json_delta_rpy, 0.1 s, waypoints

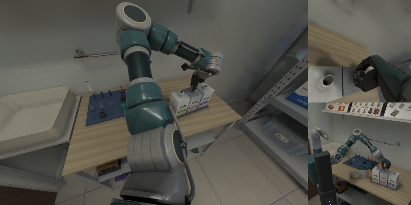R -128 -616 189, -3 -3 -100, -7 -100 3, 19, tips 15 28 124, 24 61 125, 5 63 125, -10 43 56, -22 42 51. Base. Head -84 45. Camera 58 -86 566, 7 -70 -71, -99 -10 0

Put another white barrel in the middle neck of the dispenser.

{"arm": {"position": {"x": 0.7, "y": -0.7, "z": 0.3}, "rotation": {"roll": -0.1, "pitch": -0.3, "yaw": 1.3}, "grip": 0.24, "thumb": {"thumb_x": -0.2, "thumb_y": -2.4, "thumb_z": -0.2}, "index": {"index_x": 0.1, "index_y": 2.6, "index_z": 0.1}, "middle": {"middle_x": -0.1, "middle_y": 2.1, "middle_z": 0.1}, "ring": {"ring_x": 0.6, "ring_y": -1.3, "ring_z": 0.8}, "little": {"little_x": 0.4, "little_y": 0.0, "little_z": 0.1}}, "base": {"forward": -0.2, "left": -0.1, "turn_left": 0.0}, "head": {"pan": 0.3, "tilt": 0.0}}
